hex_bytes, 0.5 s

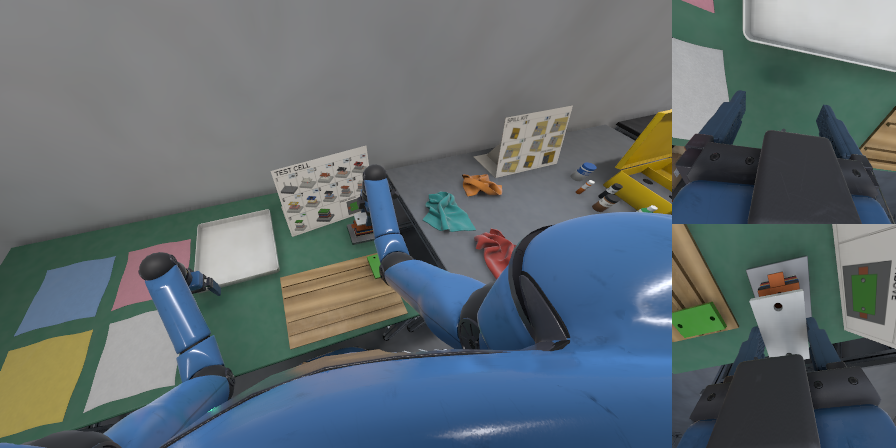R 127 732 558, 0 100 0, -22 0 98, 56. L -450 750 242, 0 100 0, 96 0 29, 94. Base. Head -17 54. Camera 1657, 0 81 58, 100 0 0

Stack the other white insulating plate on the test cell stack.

7F081383280680D7F4706800800800800800800000800800800800800
